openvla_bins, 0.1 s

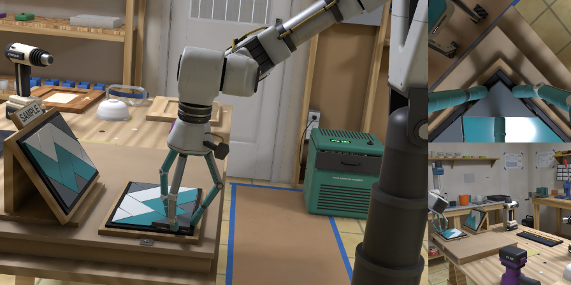R -64 147 1124, -14 93 33, -97 -5 -25, 38, tips 0 -25 199, 21 13 199, -23 14 199. Base. Camera 534, 9 -96 -28

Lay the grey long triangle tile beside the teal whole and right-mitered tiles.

128 128 128 128 128 128 35 128 126 129 132 130 130 123 130 130 128 128 128
